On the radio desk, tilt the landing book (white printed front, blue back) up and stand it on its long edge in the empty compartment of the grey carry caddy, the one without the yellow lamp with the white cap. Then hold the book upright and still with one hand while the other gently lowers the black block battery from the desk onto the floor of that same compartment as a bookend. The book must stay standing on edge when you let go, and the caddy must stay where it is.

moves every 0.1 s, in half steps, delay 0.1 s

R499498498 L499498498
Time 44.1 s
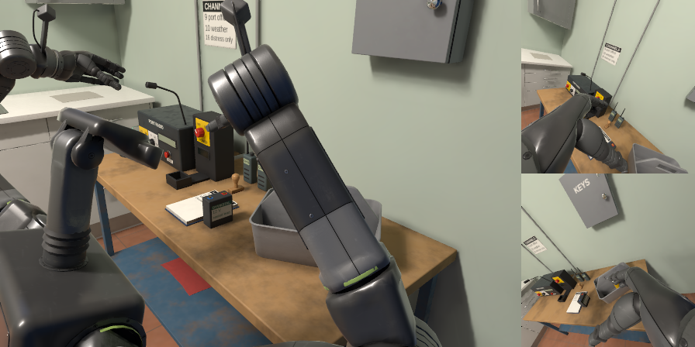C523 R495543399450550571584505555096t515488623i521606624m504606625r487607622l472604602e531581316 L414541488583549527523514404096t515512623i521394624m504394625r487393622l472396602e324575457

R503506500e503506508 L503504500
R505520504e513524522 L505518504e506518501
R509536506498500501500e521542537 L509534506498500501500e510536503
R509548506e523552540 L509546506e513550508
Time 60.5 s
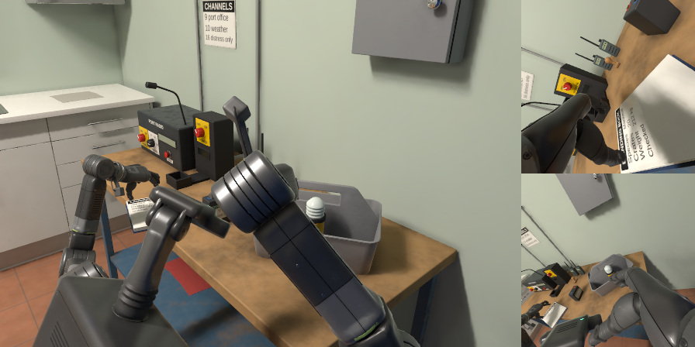C523 R495571398451550571584505554096t515488623i521606624m504606625r487607622l472604602e541609338 L396652563495586551419527448080t515499624i524403626m506406625r490460566l479460560e362683496

L473500466523484478500t500496500i500505500m501504500r500499500l500501500
L474500468523484478500t500501499i500508499m501505500r500500501
L474500468525484477500t500503500i500506499m500504500
L474500469525486477500i500509499m500504500
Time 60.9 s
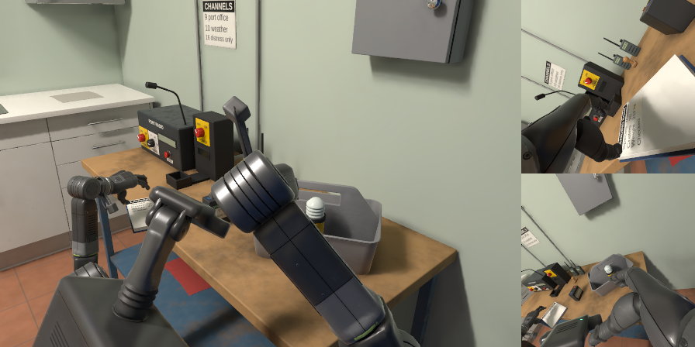C523 R495571398451550571584505554096t515488623i521606624m504606625r487607622l472604602e541609338 L390652557503575566433550445066t515490625i524407626m507412625r490460566l479461559e369699490

L477500470523488478500t500494500i501500500r500500499
L480504473521494476500t500483498i500503500m500507499r500500498l500499498
L485508478516504476500t500498500i500504500m500503500r500499500l500499500
L489512483514516477500i500504500l500500501e542526487
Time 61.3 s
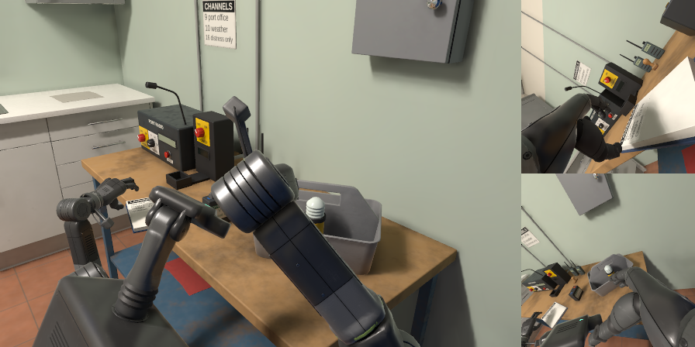C523 R495571398451550571584505554096t515488623i521606624m504606625r487607622l472604602e541609338 L385652551511562578449571451055t515484624i524412626m506417625r490460565l479461559e378711483

L493514488512524476500t500506501i500504500m500500501r500500501
L494516490510526477500t500499500i500501500m500501500
L491516489510526477500t500490499i500503500m500504499r500500498l500500498
L494516490512526476500t500499500m500502500r499500500l501500500
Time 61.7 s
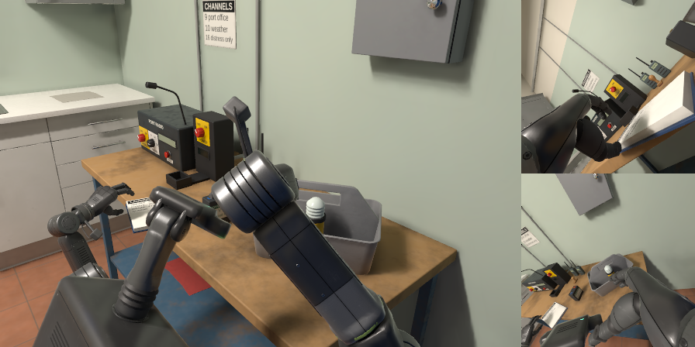C523 R495571398451550571584505554096t515488623i521606624m504606625r487607622l472604602e541609338 L384655549533551579457583464053t515486625i524417626m506419626r490460566l479461560e386716480

L494518492512526476500t500501500i500505500m500502500r500500501
L494518490510528477500r500500501l500500501
L494518490510528477500t499500500i500502500m500502500
L494518492512526476500t500498500i500501500m500501500e523498508
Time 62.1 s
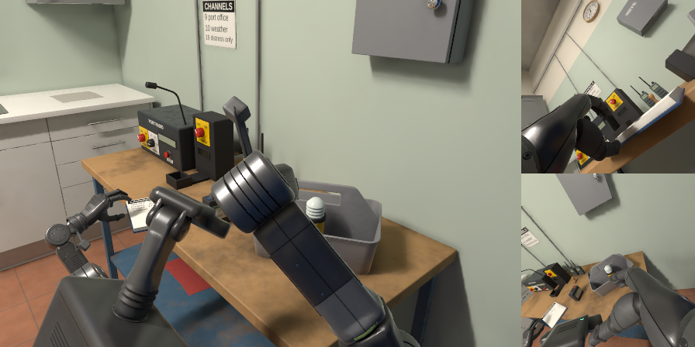C523 R495571398451550571584505554096t515488623i521606624m504606625r487607622l472604602e541609338 L383659547557537573468592479047t515483624i524421626m506422625r490460566l479461560e390717479

L494518492512526476500t500493499i500503499m500503499r500500499l500500499
L496518491510526477500t500498500i500502500m500501500r499500500l501500500
L496518491510526477500t500493499i500505499m500504499r500500498l500500499
L497516493511526478500t500502500i500501500m500501500r500500501l500500501
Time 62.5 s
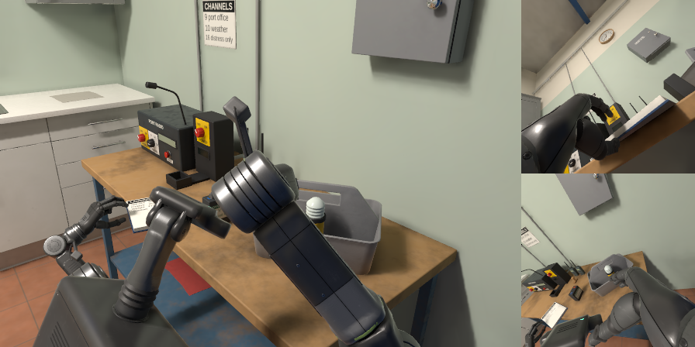C523 R495571398451550571584505554096t515488623i521606624m504606625r487607622l472604602e541609339 L383663545576519562483598491040t515479624i524424625m506425625r490460566l479461559e394717480

L495514493511524478500t500497500i500501500m500501500r500500501l500499500
L496510495507518484500t500503501m500499501r500500501l500500501
L498506496505512491500
Lt500503500
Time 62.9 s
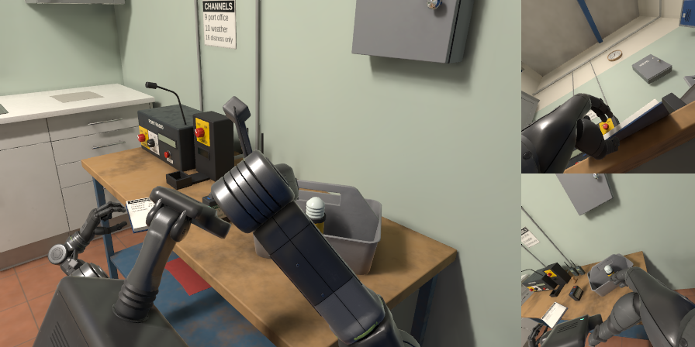C523 R495571399451550571584505554096t515488623i521606624m504606625r487607622l472604602e541609338 L382666543588502548498600499037t515478624i524426625m506426625r490460566l478461559e396716481

L501498497
L501498497500500500500
hold
hold
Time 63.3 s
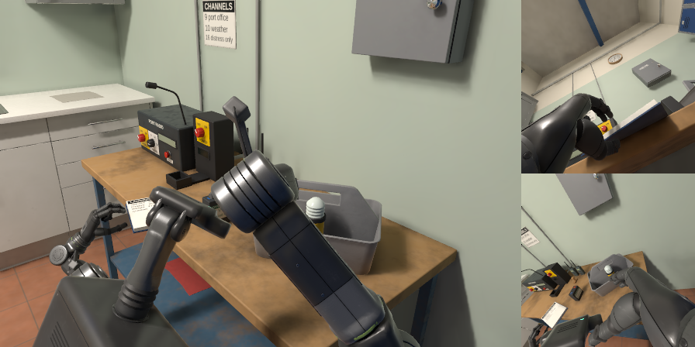C523 R495571398451550571584505554096t515488623i521606624m504606625r487607622l472604602e541609339 L382667543589500546500600500040t515481624i524426625m506425625r490460566l478461560e396716482

hold
L503496501t500497500i500501500m500501500
L508496503t501492499i500503500m500504499r500500498l501500498
L515496505t500499500i500500501m500501500r500499500l501500500
L521496509t500493499i500503500m500504499r500500499l500500499
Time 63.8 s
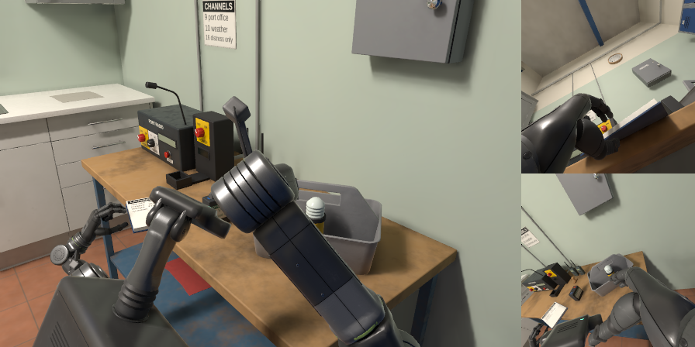C523 R495571398451550571584505554096t515488623i521606624m504606625r487607622l472604602e541609339 L383667543589500546500600500039t515479624i524426625m506426625r490460566l478461560e396716482

L522498512t500501501i500502500m500501501r500500501l500500501
L522498512t500497500i500503499m500502500l500499500
L522498511499500498500t500502501i500501500l500500501
L521496509
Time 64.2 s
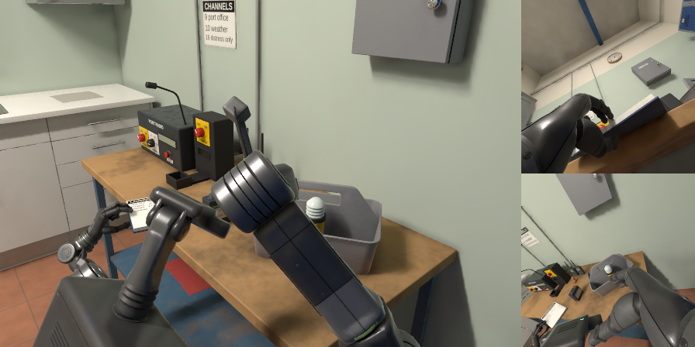C523 R495571398451550571584505554096t515488623i521606624m504606625r487607622l472604602e541609339 L388667546589500546500600500031t515475624i524429625m506429625r490460566l479461559e399716482

L516496508
L510496504t500501500
L504498500
hold
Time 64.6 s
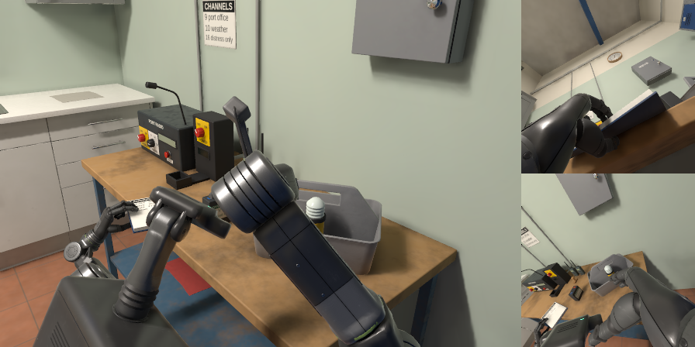C523 R495571398451550571584505554096t515488623i521606624m504606625r487607622l472604602e541609338 L392667548589500546500600500032t515476625i524430625m506430625r490460566l478461560e402716482

hold
Lt500494500i500505500m500504500
hold
Lt500494500i500505500m500504500
Lt500495500i500505500m500504500
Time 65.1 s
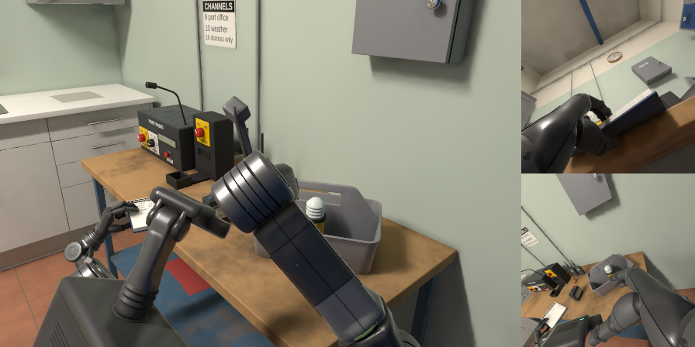C523 R495571398451550571584505554096t515488623i521606624m504606625r487607622l472604602e541609338 L392667548589500546500600500027t515474625i524432625m506432625r490460566l478461560e402716482

Lt500495500i500505500m500504500
Lt500495500i500505500m500504500
Lt500495500m500504500
Lt500500499i500500499m500504500
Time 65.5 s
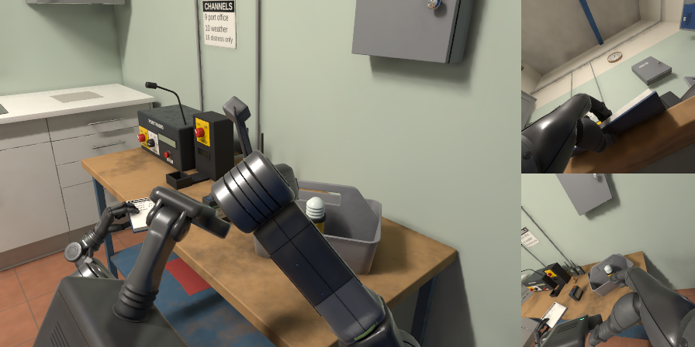C523 R495571398451550571584505554096t515488623i521606624m504606625r487607622l472604602e541609338 L392667548589500546500600500015t515467625i524438626m506437625r490460566l478461560e402716482

Lt500494498i499505499m500502499l501500499
Lt501482494i498510497m500506497r500500498l501500498
Lt503472489i498515495m499511494r500500497l501500497
Lt503471487i498516494m499513494r500500497
Lt503471487r500500497l501500497
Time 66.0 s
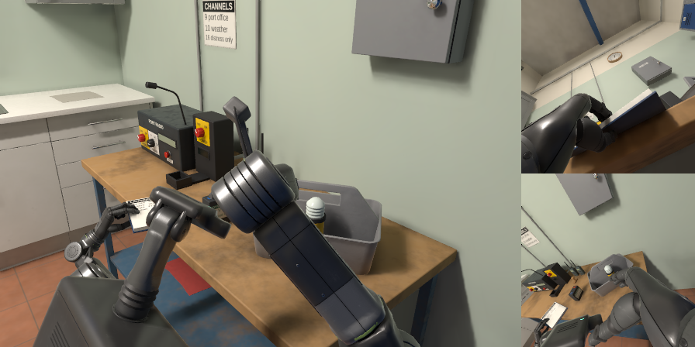C523 R495571398451550571584505554096t515488623i521606624m504606625r487607622l472604602e541609338 L392667548589500546500600499011t515465624i524439626m506439625r490460564l479461558e402716482

Lr500500497
Lr500500497l500500498
Lr500500497l500500498
hold
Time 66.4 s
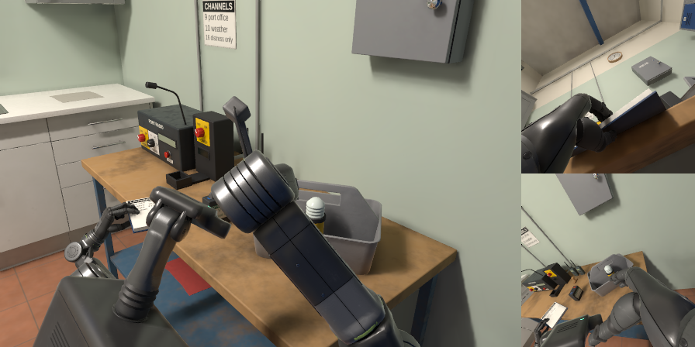C523 R495571398451550571584505554096t515488623i521606624m504606625r487607622l472604602e541609338 L392667548589500546500600499010t515464624i525440626m506439625r490460561l479461555e402716482

Lr500499497l500499498
Ri501500500r500492501l500499501
Ri502500500m501500500r500462496l502480507
Rm502500500r502437471l505448498 Li496517493r499499499l500499499
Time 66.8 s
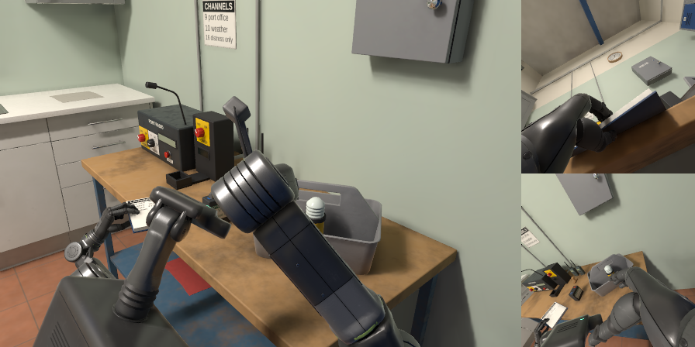C523 R495571398451550571584505554096t515488623i522605624m504606625r487601622l472603603e541609338 L392667548589500546501600499010t515464624i525440626m506439625r491459557l479460552e402716482

Ri502500500m502500500r502448450l507438471
Rr502475452l505460452
Rr501496474l502487464 Lt504472487r500499499l500499499
Rl500501483
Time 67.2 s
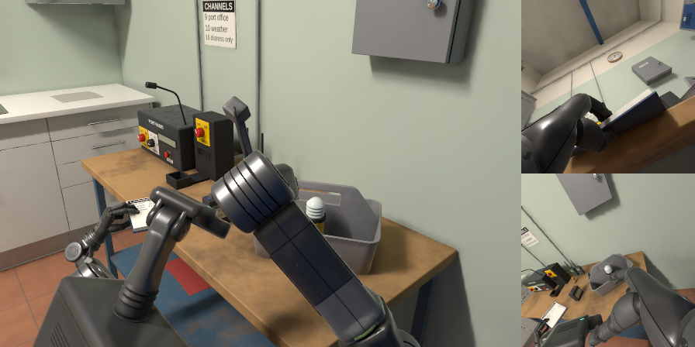C523 R495571398451550571584505554096t515488623i524605624m506606625r489540575l479538577e541609338 L392667548589500546500600499010t515464624i524440626m506439625r490459557l478459552e402716482

hold
R503498501502500504500r500500498l500501497 L499492498499500503500e500494506
R509496507502500510500 L502486499497500508500
R517494515502500516500 L504474500493500516500
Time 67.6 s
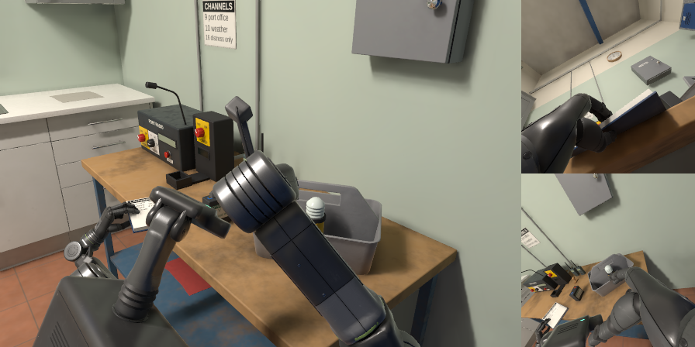C523 R495571399450548572584506554096t515488623i524605624m506606625r490540566l478539560e541610339 L392666548589502546499600499010t515465624i524440625m506439625r490458556l478458551e402715482

R525492524506500526500 L505462502488500524500
R533490532507502532500 L507452501484500530500
R537488537506502536500 L510448503483500533500
R537488537506502536500 L512448504483500533500
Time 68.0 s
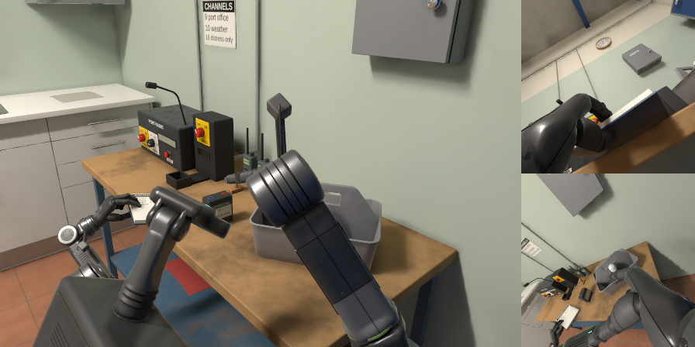C523 R501568405442534574581521554096t515488623i524605624m506606625r490540566l478539560e544614340 L394659549587523544479597490010t515465624i524440625m506440624r490458556l478458551e395713485

R542490535508502536500 L518450506483500533500
R546492529508502536500 L520452507484500535500
R552492526509504537500 L523452508484500535500
R555492523511504537500 L523456510485498532500
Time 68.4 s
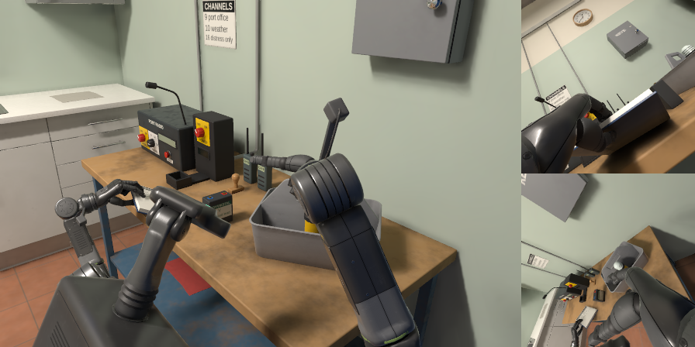C523 R511566413437512576574538555096t515488623i524605624m506606625r490540566l478539560e547621343 L397650550577550540454586479010t515465624i524440625m506440624r490458556l478458551e381706490

R555492523510504535500 L526458511485498532500e457442526
R555492523510504535500t500501500i500497501m500499500 L529458514483500533500
R552492522511502537500t500507502i500494502m500496501l501500499 L532460515484500530500
R549492519513500536500t500502501i500495501m500498500l501500500 L534462520485498526500
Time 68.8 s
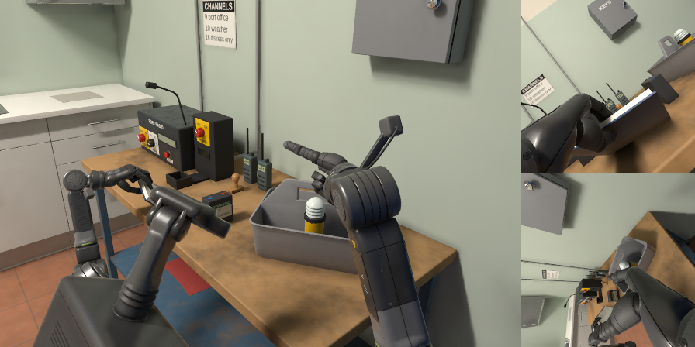C523 R522564418438491578565551557096t515488623i524605625m506606625r490540566l478539560e550629344 L403644553563570534436571471010t515465624i524440625m506440625r490458556l478458551e371692496

R545490516514496533500t500504501m500496500 L540462529483496518500
R541490516514494533500t500505500i500497499m500496499 L545460540484494509500
R542488517514494535500m500496500 L548458549484492502500
R535490512512496530500i500498500m500496500 L542462545488492498500
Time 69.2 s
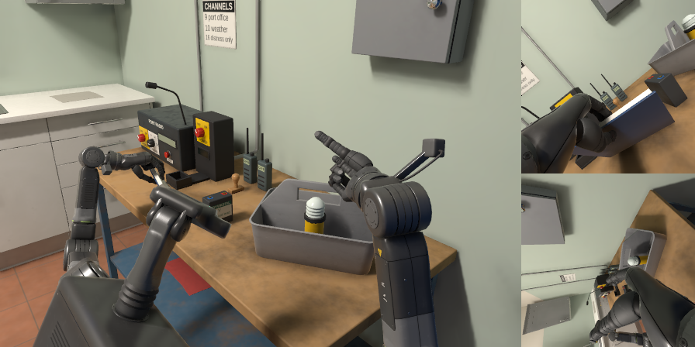C523 R534561422443464574546560565090t515494624i524598625m506601625r490540566l479539560e551636346 L413636560549584524426554460010t515464624i524440625m506439625r490458556l478458551e363675501

R526494505508498520500m500497500 L528472532492494497500
R518494501506498515500 L519478520496496495500
R518496501505498513500t500499500i500498500m500497500 L518478517497496497500e482456494
R518498501506498510500t500499500i500500499m500499500 L519480516497496497500e482454492
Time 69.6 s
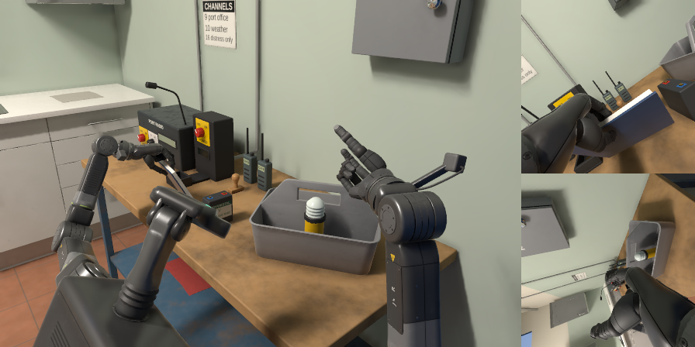C523 R540559424447451569536561571085t515497625i524597626m506597625r490540566l479539560e552641348 L419632567548585520428551453010t515464624i524440625m506439625r490458556l478458551e358662501

R519498499506500510500i500501500 L518482517497496497500e493460499
R522496500505500513500m500501500 L515484520495496498500
R525496498506498515500 L518480523495496498500
R528500499507498517500 L525478524493496499500
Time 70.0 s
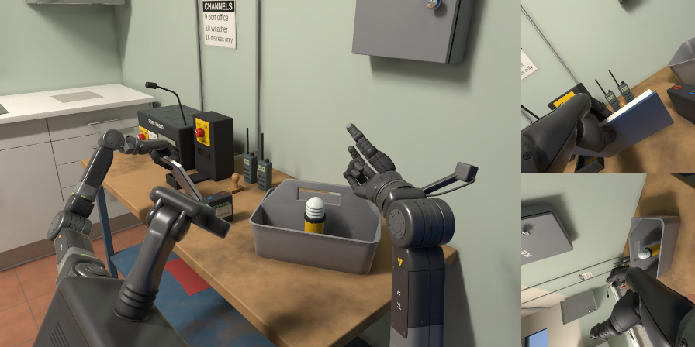C523 R544558424452443566530561574085t515497625i524597625m506596625r490540566l479539560e552644349 L423629572547586518430549448010t515464624i524440625m506439625r490458556l478458551e358654502

R528500499509498516500 L527476524493494499500
R533496497510498520500 L531470528492494497500
R547496498513496527500 L539464542488492498500
R556496499516494533500 L552460542487492499500
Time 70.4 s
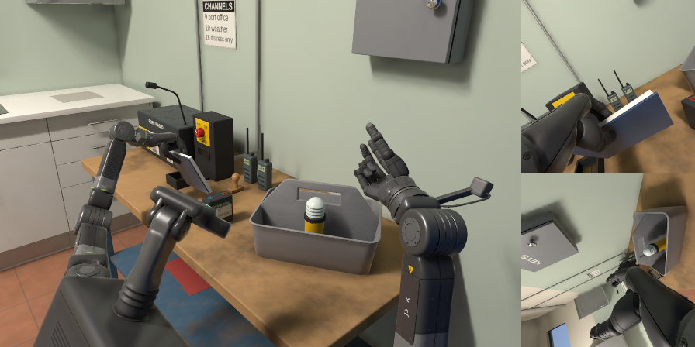C523 R552558424460432561520558579085t515497625i524597626m506597625r490540566l479539560e552648350 L430625579548587513433546442010t515464624i524440625m506439625r490458556l478458551e373652509

R559496497516494533500 L559458523485490500500
R553490491517492532500 L562456494486490502500t505472488m499514493r500499500
R544482486519490531500 L567454464487492501500
R539480484518488529500t500501500m500499500 L572456444490492502500
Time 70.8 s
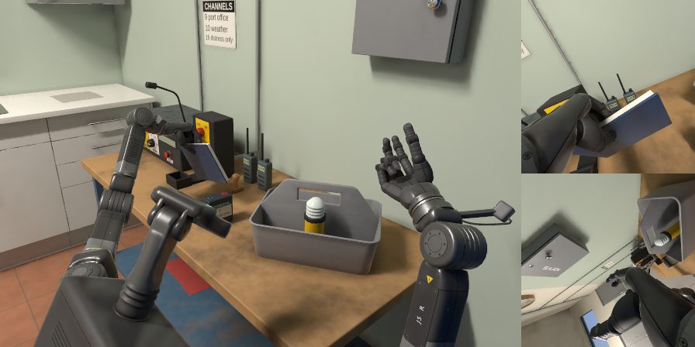C523 R565556423475416548502550587085t515497625i524597626m506597625r490540566l479539560e552653353 L443617581545589506436537433010t515464624i524440625m506439625r490458556l478458551e390640512

R539480484518486529500t500506501i500497500m500496500r500501499l500500499 L575458435488492503500
R540486488518486529500t500503500i500496500r500500501l500499500 L577458429487492501500
R538490493517488530500t500503500i500499500m500498500r500500501l500499500 L576458428487492501500
R536496498516488533500t500512501i499495501m500494500r500500498l500500499 L574460433488492503500
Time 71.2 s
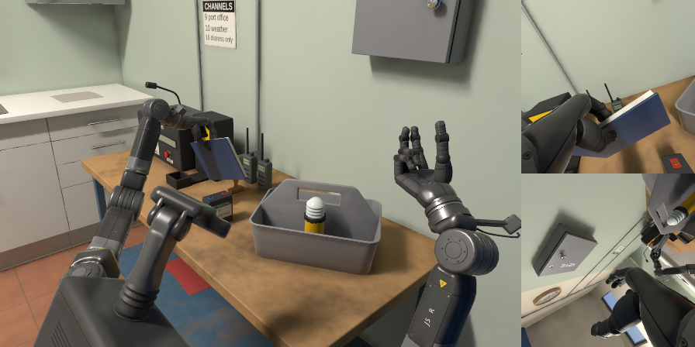C523 R574552420490406534483535592078t515500625i524594626m506593625r490540566l479539559e552656358 L459609566543590500440529426010t515465624i524440625m506439625r490457556l478458551e398637512

R536504505514488533500t500501499i500496500m500496500r500501500l500501500 L577460434486490503500
R539510510512488534500t500500499i500497499m500495500 L579464440486486502500
R538510513510488535500t500498499i500499499m500497500r500500501 L581466445487482501500e557464485
R536510513509488533500t500503500i500496500m500496500 L583466449488480503500
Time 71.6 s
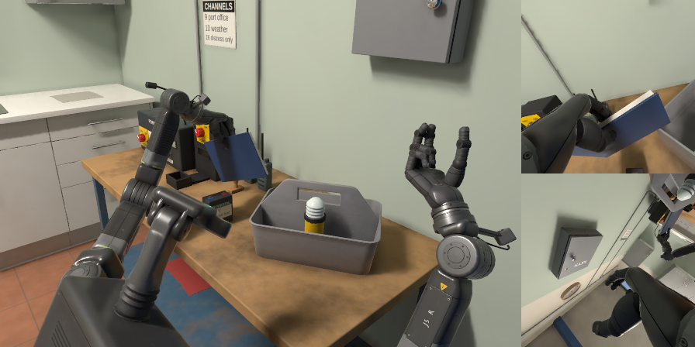C523 R584553421511403523468519593070t515504625i524590625m506588625r490541566l478539559e550659363 L476602552541591495446520418010t515465624i524440625m506439625r490457556l478458551e410631510

R533508512510488530500t500504500i500494500 L581466450488478503500
R527506508509490527500t500504500 L583468449490478502500
R518504506506492519500t500506500m500496500 L582470451490478502500
R508502503502496510500t500514499i500494500m500492499r500500497l501500498 L581470454488478503500
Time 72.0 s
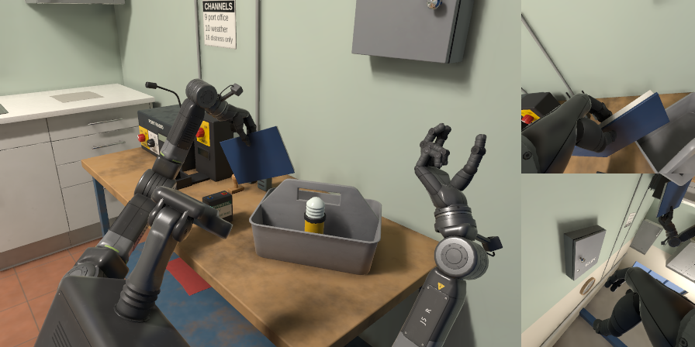C523 R591555423529406518458505591062t515507625i523585625m506585625r490540566l478539559e549662366 L491596542539592494459512410010t515465624i524440625m506439625r490457556l478458551e424621504

R502498499502498504500t500501500i500499500m500499500r500500501l501500500 L577470455490478502500
Rt500496500i500501500m500503500r500500501 L564476461492482501500
L542482472494488500500
L522488485497492499500
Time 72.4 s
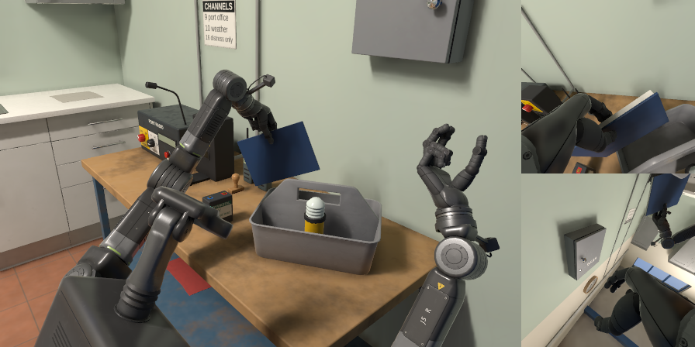C523 R593556424533407517456501590057t515511625i524583625m506583625r490540566l479539559e549662367 L509591531538592492474503403010t515465624i524440625m506440624r490457556l478458551e438609490

Ri500501500
hold
hold
hold
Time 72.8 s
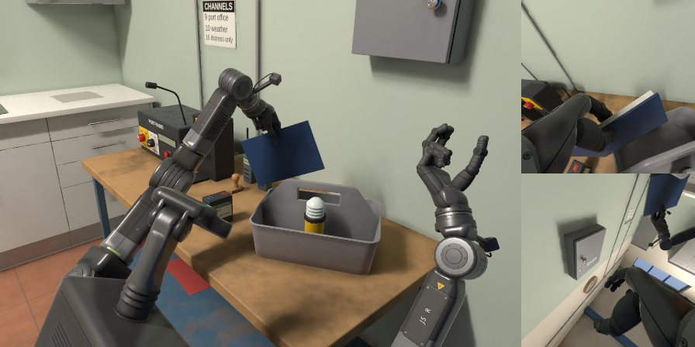C523 R593556424533407517456501590060t515509624i524584625m506584625r490540566l479539559e549662367 L511590530538592493477502403010t515465624i524440625m506440624r490457556l478458551e440606486

hold
hold
R495496498
L497498497
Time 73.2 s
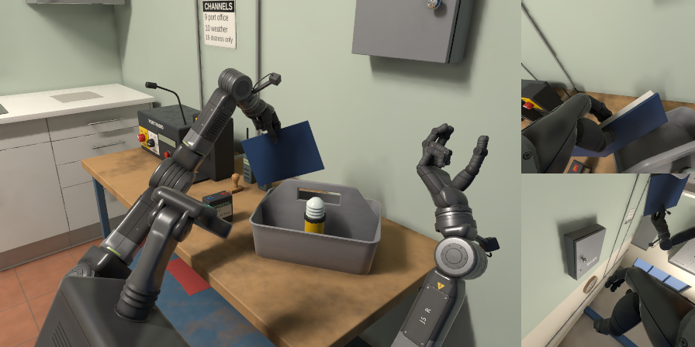C523 R593556424532407517456501590060t515509624i524584625m506584625r490540566l479539559e549662367 L511590530538592493477502403010t515465624i524440625m506440624r490457556l478458551e440606487

hold
hold
hold
R498498505502498504500e493502516 L507502495498500501500
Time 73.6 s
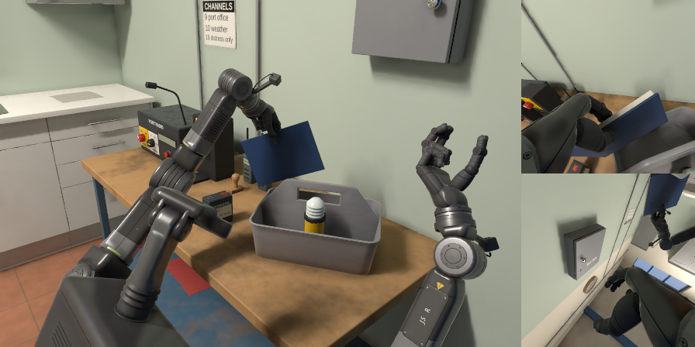C523 R592556424532407517456501590060t515509624i524584625m506584625r490540566l479539559e549662367 L511590530538592493477502403010t515465624i524440625m506440624r490457556l478458551e440607487

R500498511502494510500e491504521 L522510491497500499500
R502502521506488519500e491504521 L544520486496498500500
R503504529508484525500e490504523 L562530483496498500500
R504502531508482529500e489502526 L568536476496498500500
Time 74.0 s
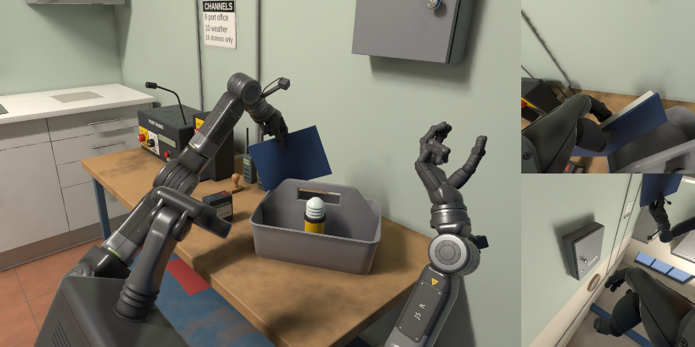C523 R593556426539409517452496588060t515509624i524584625m506584625r490540566l479539559e548662370 L516593528538592491477500403010t515465624i524440625m506440624r490457556l478458551e444606484

R505502533508482531500e489502526 L563546480495498498500
R504502535508482531500 L556554484
R502502536508482531500 L548560485
R500506537507482532500 L542562487
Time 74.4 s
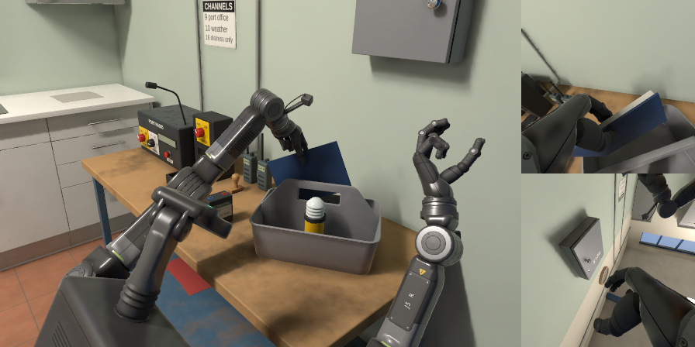C523 R597558435558421517443475578060t515509624i524584625m506584625r490540566l479539559e547662374 L533606523538592488478497403010t515465624i524440625m506440624r490457556l478458551e452610479

R499508535505482533500 L536560487
R495514536500484532500 L529554486
R490518539498484531500 L521546489
R487522538498484531500 L514536492
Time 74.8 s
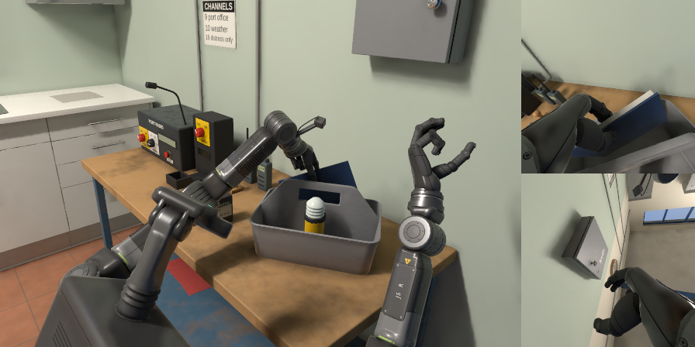C523 R598562444574436523442458570060t515509624i524584625m506584625r490540566l479539559e548659372 L541619520538592488478497402010t515465624i524440625m506440624r490457556l478458551e456621483

R488524539497484534500e518440445 L510530494t504472488m500512494
R491528541495484535500e508446467 L507522495e505512502
R492530544492484533500e501454487 L509516496e505504496
R491526542492484533500e497460499 L513508495
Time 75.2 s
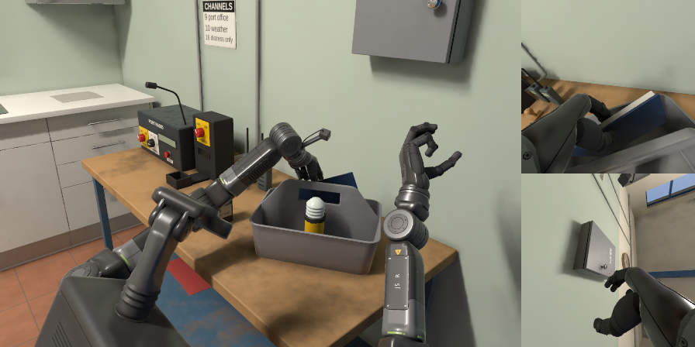C523 R598568452583454531446446564060t515509624i524584625m506584625r490540566l479539559e551647359 L544626519538592488478497402010t515465624i524440625m506440624r490457556l478458551e457627485

R493528542493486535500e494466507 L519508492
R494528539495486535500e493466509 L525512492
R490524539495486535500e491466510 L525512492
R488526535495488535500 L523514493
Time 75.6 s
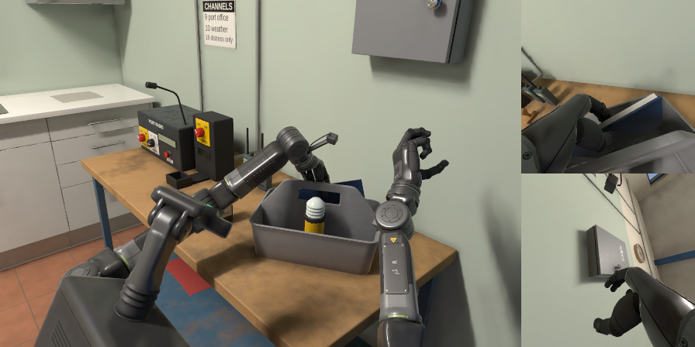C523 R598577463588481543456433560060t515509624i524584625m506584625r490540566l479539559e550638359 L549629517538592488478497403010t515465624i524440625m507440623r490457556l478458551e459626482

R485524532495488536500 L521514493502500499500
R485522528495488536500 L519512492
R485520528495490536500 L515510494m499511496
R487522527495490536500 L511508495
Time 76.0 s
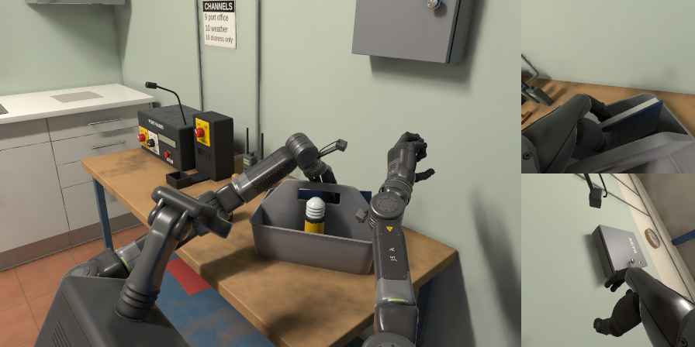C523 R596583470586503550469425558060t515509624i524584625m506584625r490540566l479539559e549631360 L554632516538592489478497403010t516465624i524440625m507440623r490457556l478458551e463625476

R485524528495490535500 L507508495
R488526529495490535500t500501500i500499500 L505508496
R486524529494490537500t500502500i500498500m500498500 L504506498
R482524529494490537500t500504500
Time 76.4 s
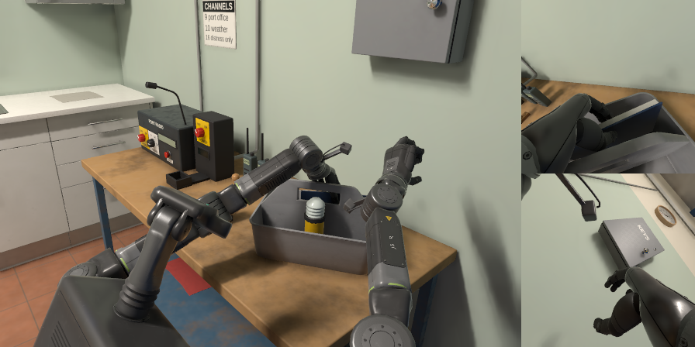C523 R594591477577530557488420559059t515509624i524584625m506584625r490540566l479539559e546625363 L557634515537592490478498403010t515466625i524441625m506441623r490457555l478458551e465623472

R477526529493490535500t500501500i500498500e482472520 Lt504470487m499509497e503506501
R472530531492488533500t500503500i500498500m500498500e481474523
R467528531492488533500t500511499i500494500m500494499r500500498l500500498
R465528532491488536500t500503500i500497500m500497500r499500500l500499500
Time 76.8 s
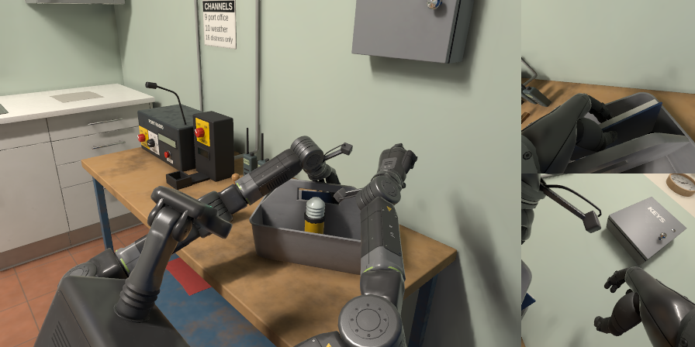C523 R590599484561551561505421562053t515513624i524581625m506581625r490540566l479539559e543619367 L557634515537592490478498403010t515466625i524441625m506441624r490457555l478458551e466623470

R465532532488490535500t500508499i500495500m500496500r500500499l500500499
R467532531490490534500t500498500i500499500m501500501r500500501l500500501
R467532531491488536500t500503500i500498500m500499500
R469532530492488533500t500498500m500499500
